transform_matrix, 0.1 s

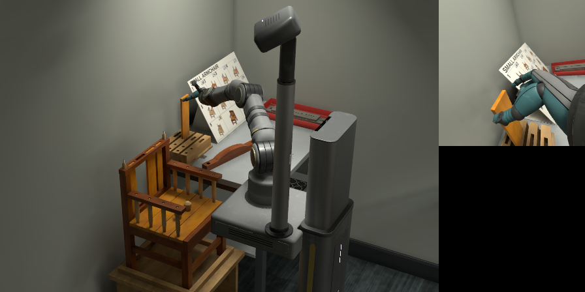R 635 -440 555, 88 0 -47, -1 -100 -1, 47, tips 13 -1 104, 13 79 105, 5 37 63. Base. Camera -811 1866 1782, 43 -77 -47, -87 -49 0
matrix: 0.466 -0.007 0.885 0.635 -0.009 -1.000 -0.003 -0.440 0.885 -0.007 -0.466 0.555; gripper: 0.047; thumb: 0.013 -0.001 0.104; index: 0.013 0.079 0.105; middle: 0.005 0.037 0.063
base: 0.000 0.000 0.000

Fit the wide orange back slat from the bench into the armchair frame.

matrix: 0.465 0.003 0.885 0.634 -0.005 -1.000 0.006 -0.440 0.885 -0.007 -0.465 0.552; gripper: 0.046
